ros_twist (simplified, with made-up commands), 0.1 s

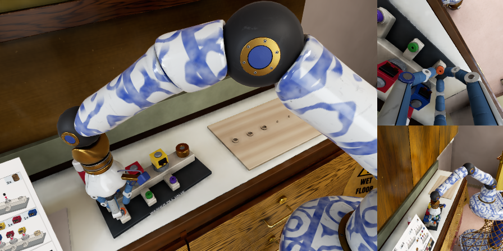R 570 236 72, 1 0 -100, 2 100 0, 21, tips 0 -19 147, 16 9 147, -16 9 146. Base. Camera 198 358 562, 53 -58 -62, -78 -61 -9

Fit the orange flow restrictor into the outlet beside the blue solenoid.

twist: {linear: {x: 0.002, y: -0.001, z: 0.131}, angular: {x: 0.00, y: 0.00, z: 0.00}}
gripper: {position: 0.022}
thumb: {thumb_x: 0.000, thumb_y: 0.000, thumb_z: 0.000}
index: {index_x: 0.000, index_y: 0.000, index_z: 0.000}
middle: {middle_x: 0.000, middle_y: 0.000, middle_z: 0.000}
cmd_vel: {linear: {x: 0.000, y: 0.000}, angular: {z: 0.00}}
